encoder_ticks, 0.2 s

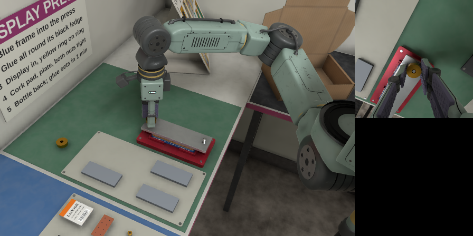R joints 47 96 -76 112 101 -101 -162, 664 71 62, 0 0 -100, 75 -66 0, 27. Torso joints 574. Base. Camera 222 516 661, 45 -57 -69, -75 -66 6
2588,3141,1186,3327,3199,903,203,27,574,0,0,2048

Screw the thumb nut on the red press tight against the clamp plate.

2594,3170,1167,3327,3218,932,516,23,574,0,0,2048
